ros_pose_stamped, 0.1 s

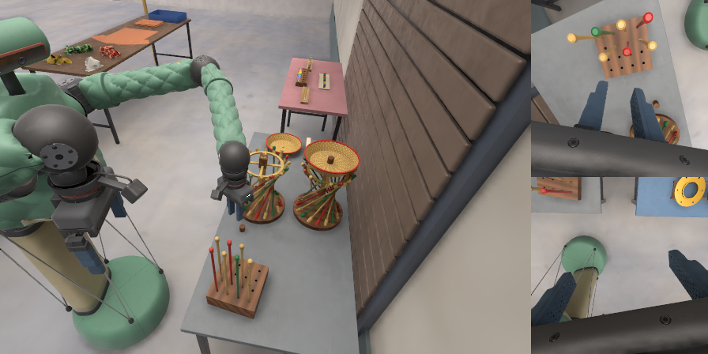R 497 -550 1446, 0 0 -100, 0 -100 0, 110. L 719 -287 1201, 0 -10 -99, -66 74 -8, 29. Base. Camera 728 -871 1868, 10 75 -66, 99 -8 5
right_pose: {position: {x: 0.4970, y: -0.5495, z: 1.4463}, orientation: {x: -1.000, y: 0.000, z: 0.002, w: 0.000}}
right_gripper: {position: 0.1100}
left_pose: {position: {x: 0.7188, y: -0.2868, z: 1.2009}, orientation: {x: 0.355, y: -0.934, z: 0.047, w: 0.017}}
left_gripper: {position: 0.0285}
base: {forward: 0.0000, left: 0.0000, turn_left: 0.000}

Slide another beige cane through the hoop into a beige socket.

right_pose: {position: {x: 0.4968, y: -0.5495, z: 1.4464}, orientation: {x: -1.000, y: 0.000, z: 0.001, w: 0.001}}
left_pose: {position: {x: 0.7039, y: -0.2878, z: 1.1889}, orientation: {x: 0.366, y: -0.930, z: 0.023, w: -0.021}}
base: {forward: 0.0001, left: 0.0001, turn_left: 0.000}
